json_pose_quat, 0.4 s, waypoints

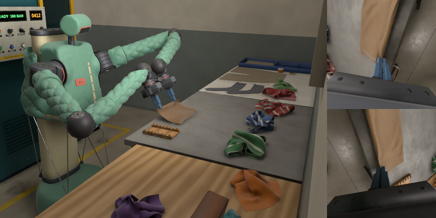R 661 24 866, 48 2 -88, 88 4 48, 2. L 653 196 865, 48 3 -88, -87 -5 -48, 1. Base. Camera 1479 -1346 1393, -47 82 -32, 86 51 2
{"right": {"position": [0.661, 0.024, 0.866], "rotation": [0.171, 0.668, 0.702, 0.180], "gripper": 0.002}, "left": {"position": [0.653, 0.196, 0.865], "rotation": [0.182, -0.703, 0.666, -0.171], "gripper": 0.001}, "base": [0.000, 0.000, 0.000]}

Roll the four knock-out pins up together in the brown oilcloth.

{"right": {"position": [0.655, 0.023, 0.839], "rotation": [0.176, 0.666, 0.700, 0.186]}, "left": {"position": [0.648, 0.196, 0.838], "rotation": [0.186, -0.701, 0.666, -0.174], "gripper": 0.002}}
